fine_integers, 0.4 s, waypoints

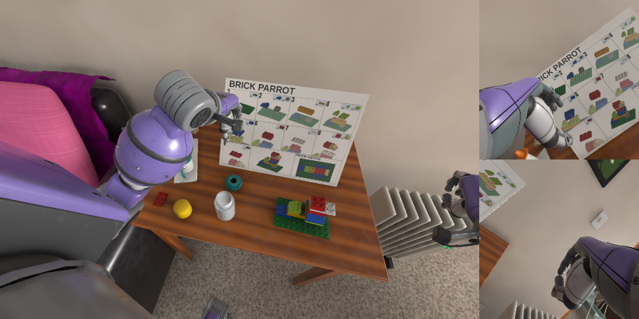R 561 -298 162, 56 -12 -82, 83 8 55, 0, tips 18 38 106, 19 56 108, 6 43 74, -10 40 66. L 461 237 220, 21 3 -98, -96 -19 -21, 53, tips 15 -13 124, 24 -81 126, 7 -81 126, -10 -40 66. Base. Head 29 52. Camera 142 36 554, 54 30 -78, 48 -88 0
56145,-29828,16235,17927,18787,4264,0,1792,3783,10647,1876,5646,10762,637,4326,7449,-985,4001,6591,46057,23680,22021,-22990,18943,-2170,5323,1509,-1276,12444,2407,-8096,12564,654,-8102,12552,-1024,-4038,6583,0,0,0,4999,9009

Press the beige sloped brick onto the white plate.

56124,-29832,16242,17930,18778,4251,0,1795,3767,10658,1869,5639,10763,633,4335,7467,-983,4001,6600,49576,37448,20456,-19989,16813,-3480,5351,1520,-1249,12447,2405,-8110,12565,652,-8103,12549,-1023,-4009,6561,-12,10,2,4994,9010
